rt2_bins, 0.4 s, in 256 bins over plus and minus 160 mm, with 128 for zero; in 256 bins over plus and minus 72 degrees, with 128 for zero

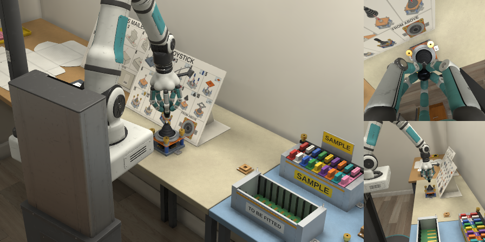R 483 91 970, 2 -4 -100, -100 -7 -2, 23, tips 0 -21 145, 18 -6 145, 11 15 144, -11 16 145, -19 -6 145. Base. Camera -980 -1042 2034, 69 50 -52, 59 -81 0

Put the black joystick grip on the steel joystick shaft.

0 127 128 124 128 128 130 242 128 128 128 128 128 128 129 128 128 128 128 128 128 128 128 128 128 128
